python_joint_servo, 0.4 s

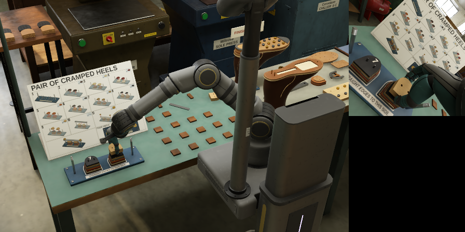R joints -53 42 26 83 -62 61 104, 320 461 79, 0 0 -100, 100 1 0, 41, tips 13 11 104, 18 64 106, 3 64 105. Torso joints 522. Base. Camera -924 786 1133, 74 -34 -59, -43 -90 -2
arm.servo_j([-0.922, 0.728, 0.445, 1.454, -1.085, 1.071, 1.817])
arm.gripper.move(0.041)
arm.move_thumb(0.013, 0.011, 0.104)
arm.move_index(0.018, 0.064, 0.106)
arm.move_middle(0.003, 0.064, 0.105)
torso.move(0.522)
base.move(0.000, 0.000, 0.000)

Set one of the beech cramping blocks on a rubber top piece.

arm.servo_j([-0.927, 0.743, 0.438, 1.456, -1.095, 1.059, 1.832])
arm.gripper.move(0.026)
arm.move_thumb(0.014, 0.028, 0.102)
arm.move_index(0.018, 0.052, 0.103)
arm.move_middle(0.004, 0.059, 0.104)
